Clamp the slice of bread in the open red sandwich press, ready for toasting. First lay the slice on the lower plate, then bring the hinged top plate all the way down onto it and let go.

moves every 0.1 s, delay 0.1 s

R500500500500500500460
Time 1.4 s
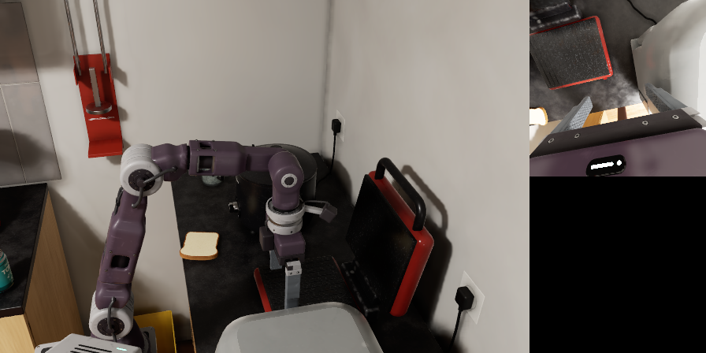C532 R509690452500600500522500402110e446622453

R497503508500500500460
R492507520500499501460
R487511532
R483514541500499502460
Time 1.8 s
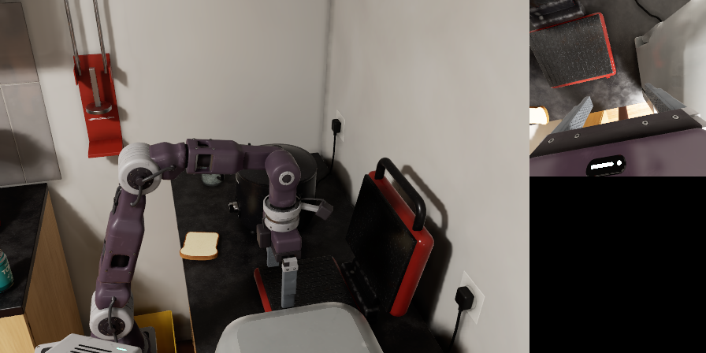C532 R507692458499600500523500403097e445622454

R481515546499498502468
R480516547499498503500
R481516548500498503500
R480516548501498503500
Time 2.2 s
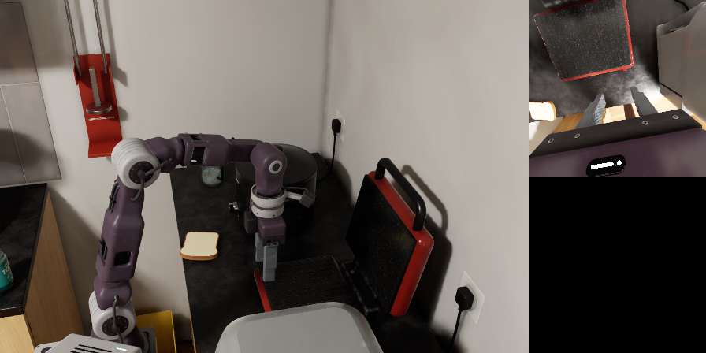C532 R499699477496600498525499403054e443622458

R480516548501498503500
R481516547500498503500
R481516548500498503500
R481516548500498503500
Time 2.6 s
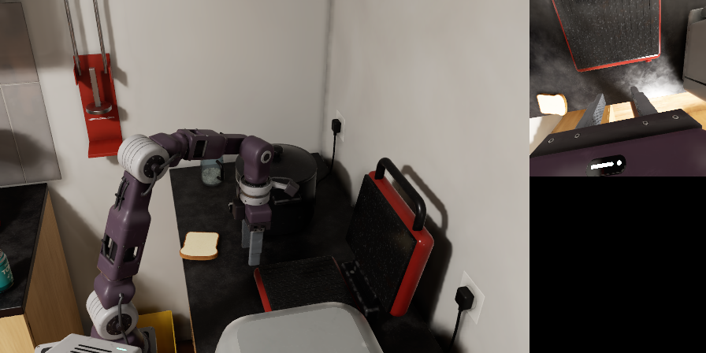C532 R490706497492600496528499404054e445623465

R480517548500498503500
R480517548500498503500
R481516547501498503500
R481516548501498503500
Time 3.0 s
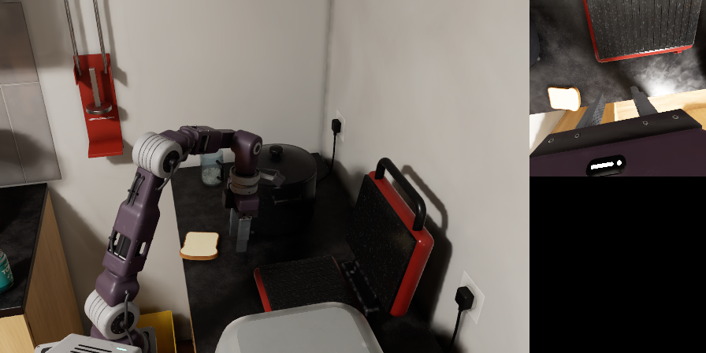C532 R482713517488599494531498405054e449627475

R481516548500498503500
R481517548500498503500
R481518547501499503500
R481520546501499503500
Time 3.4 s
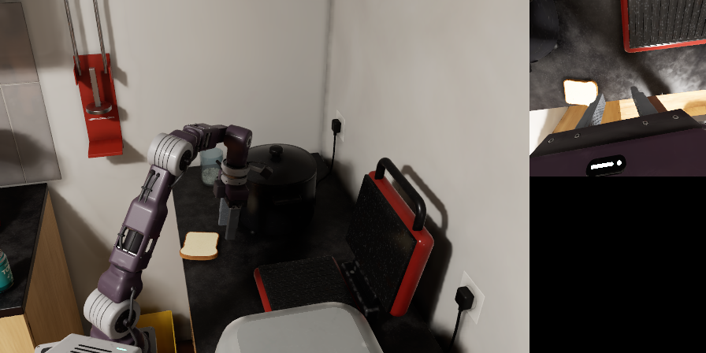C532 R473720537484599493533499406054e452635489

R480523545500498503500
R480525543
R481527537501499501500
R484529530
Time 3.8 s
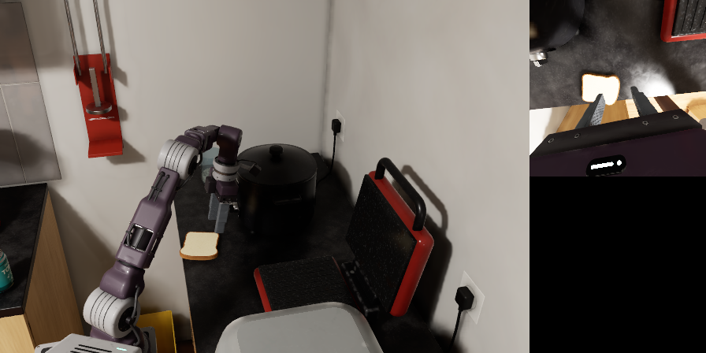C532 R465729555481598491535499407054e453647504

R487528520501500501500
R491524511
R495516505
hold
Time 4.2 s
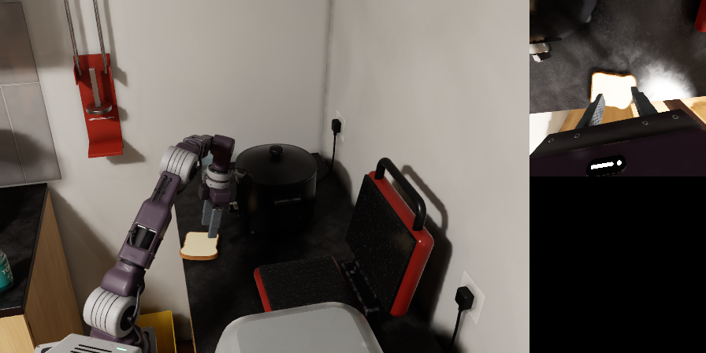C532 R459740562480598492536499407054e452655512

R501501500501500500500
R501500500
hold
R497506500
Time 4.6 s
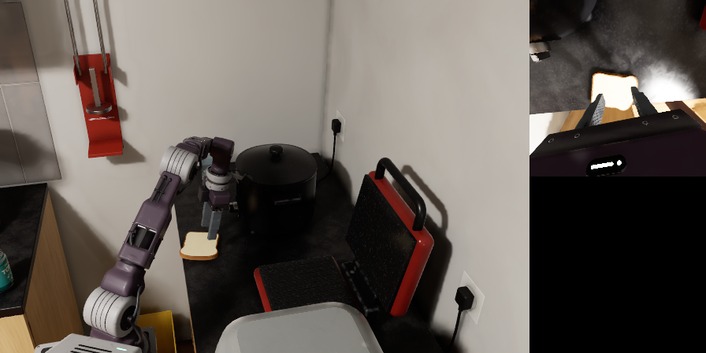C532 R459741563480598493536500407054e452655512

R494514501
R491520501
R490521502
R492518502
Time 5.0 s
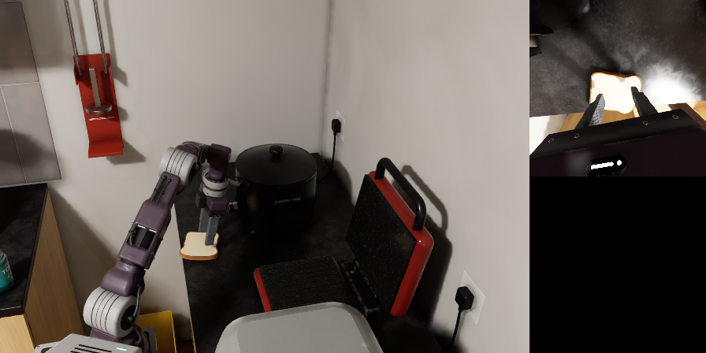C532 R456747563480598492536500407054e451657514

R494514501
R497509494500499500500
R501503485500497500500
R504500472500493500500
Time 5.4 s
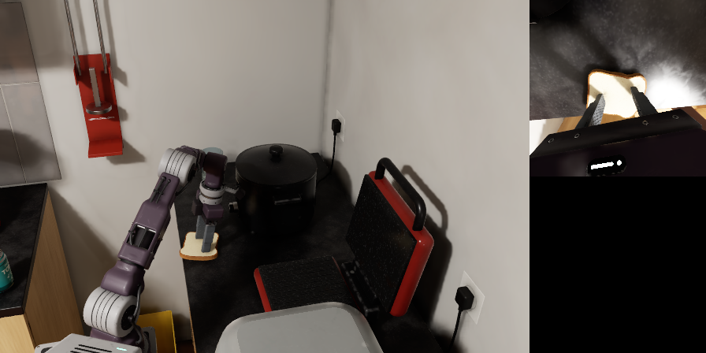C532 R454752562480598492537500407054e450658515

R505500460500490500500
R502500452500487500500
R499500448499486500500
R496500451499486500500
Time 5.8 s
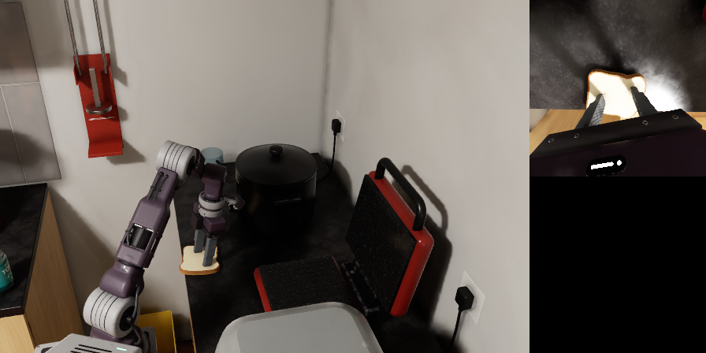C532 R456752545482598490551501414054e452649507

R494500456499488500500
R494500465499491500500
R494500475499494500500
R496500486
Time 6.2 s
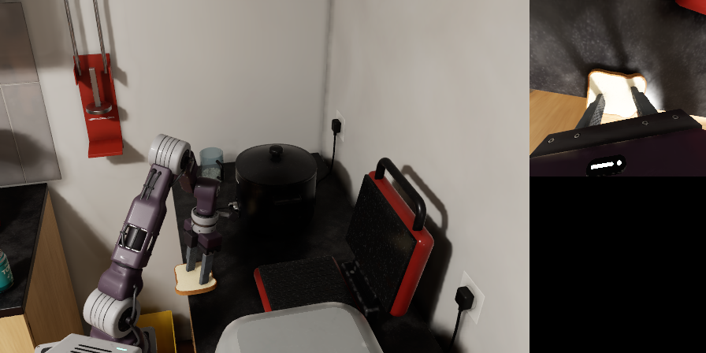C532 R453752528484598488564501423054e450640498

R498500494
hold
hold
R500491500497501498518
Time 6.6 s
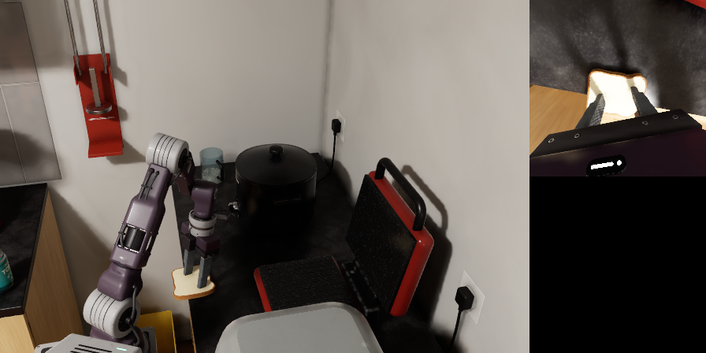C532 R453752525484598487565500424054e449639497

R500482500494503496500
R499479501491505493500
R498481502488507490500
R494486505487508488500e487507514
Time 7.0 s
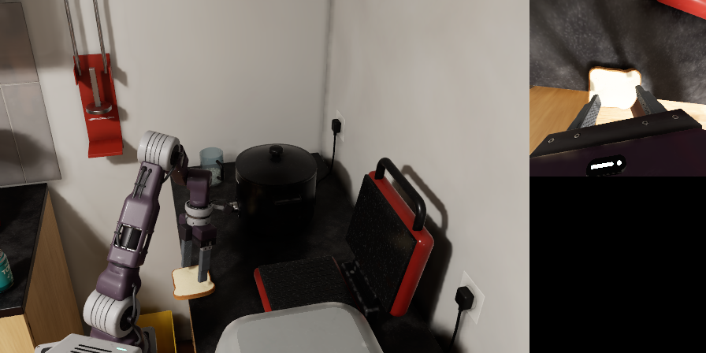C532 R452745525491597478560488421072e445637497

R491492508487508488500e495513519
R490498510487508489500e498519524
R490501510486508489500e498525527
R489502510487508489500e499528528
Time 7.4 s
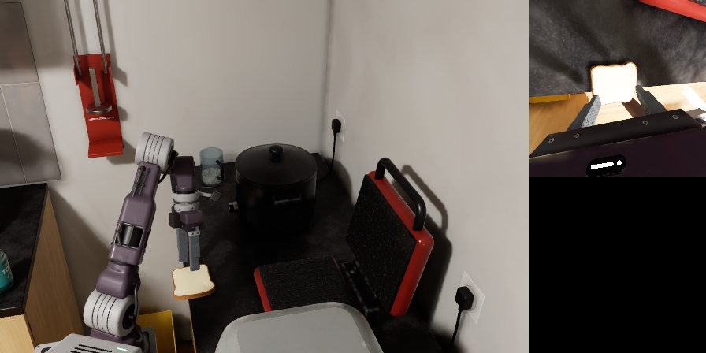C532 R449742529503592460546463419072e441642504

R489503510487508489500e499531528
R489503510487508489500e498535528
R488504510487507489500e496538528
R488507508488507489500e493540526
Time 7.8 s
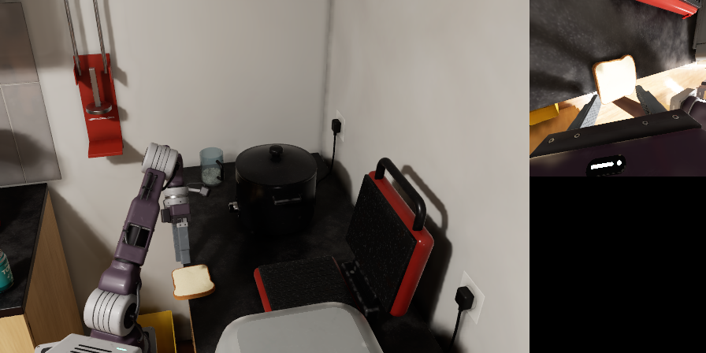C532 R444743533512581442529442424072e440655516

R489512505489507490500e494540523
R495518495493505494500e505528512
R500522487497502498500e517514503
R503518485e520506497
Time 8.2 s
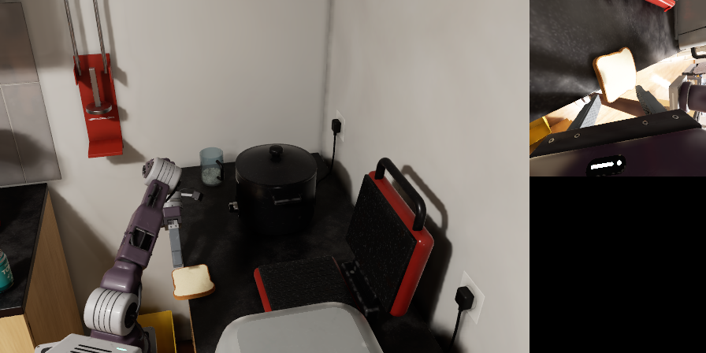C532 R441749533515571431515429431072e439670525

R503512489e514502497
R502506494
R501502498
hold
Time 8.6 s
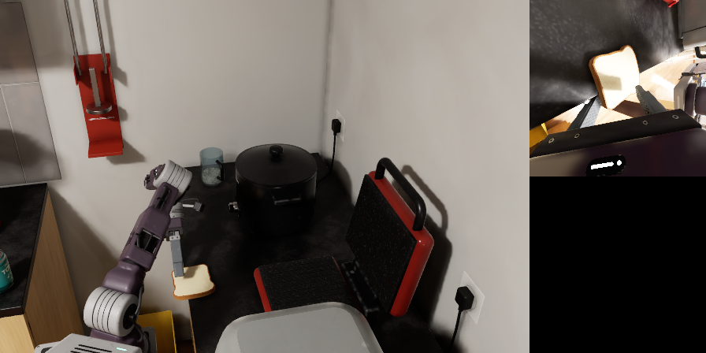C532 R442754529515571431515429431072e445672524

hold
R500500500500500500460
R500500500500500500460
R500500500500500500460
hold
R500500500500500500460
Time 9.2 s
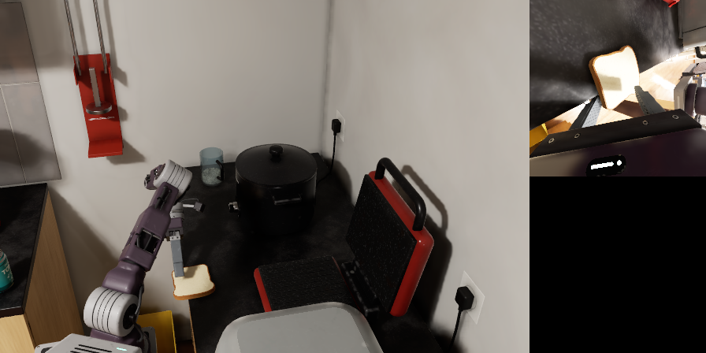C532 R442753529515571431516429431058e445671524

R500500500500500500474
hold
hold
hold
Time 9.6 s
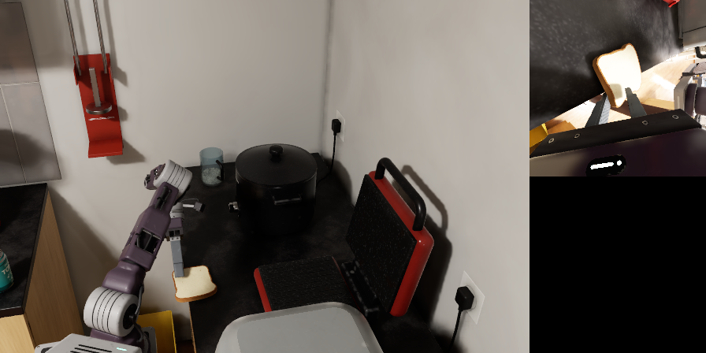C532 R442753529515571431516429431032e445671524

hold
R500499500500500500497
R501493499
R503484498500500500503
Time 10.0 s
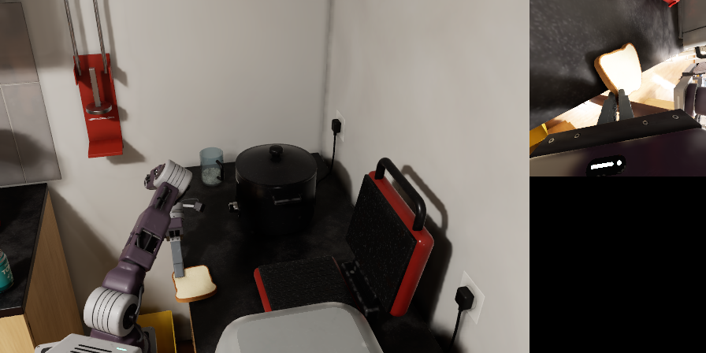C532 R442753529515571431516429431007e445671524

R505474497
R506467497
R507463497
R508460496
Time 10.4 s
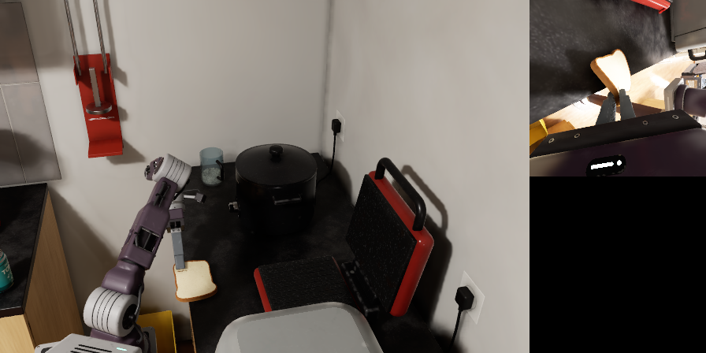C532 R444743528515571431516430431010e446664521

R511457494e504479485
R515456493e506480483
R521456491e507480482
R528458488e504479481
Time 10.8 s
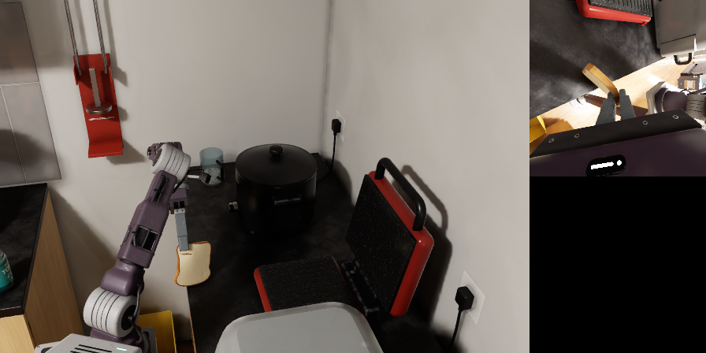C532 R448726526515572432516430430010e447654514

R535463485e499479481
R540469484e501482483
R544477483e505488485
R548484482e509492487
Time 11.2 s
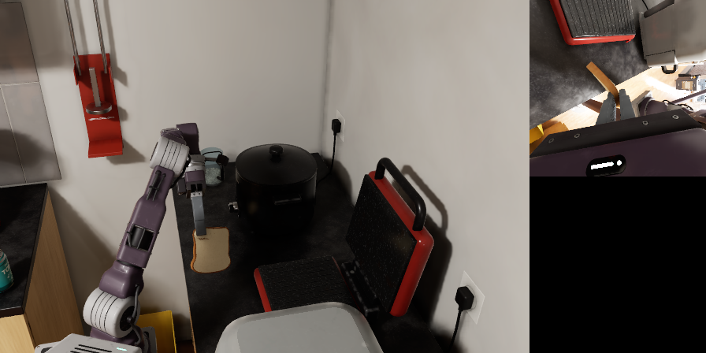C532 R462710520515572432516430430010e449645505

R550492481
R551496481
R551499481
R551501482
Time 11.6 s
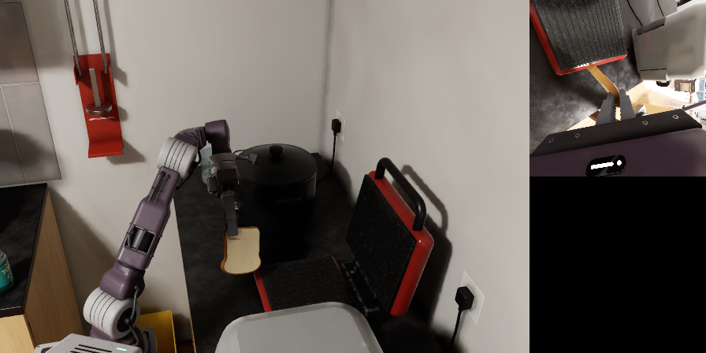C532 R483705512514571431516430430010e455643500

R552501481
R552501481
R552501481
R552501481e519514498
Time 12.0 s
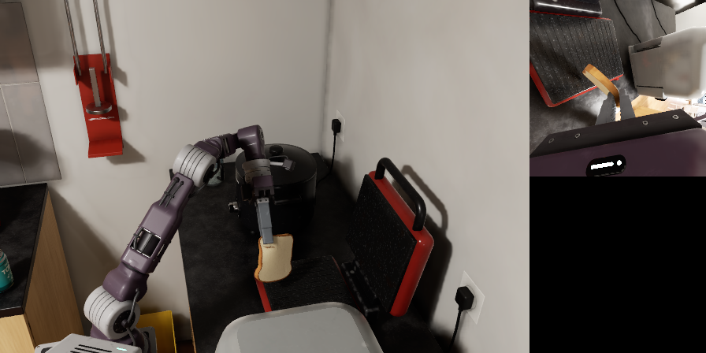C532 R504706504514571431516430431010e464647496

R551501482e520517499
R549502483
R543502485
R535501487
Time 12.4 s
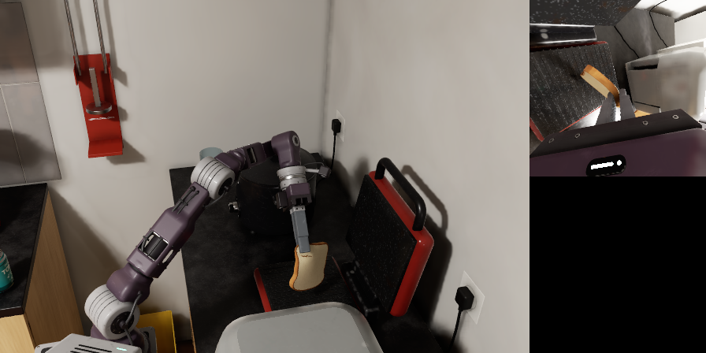C532 R525706497514571431516430430010e473654496

R526501491
R519501494
R511501497
R504500499
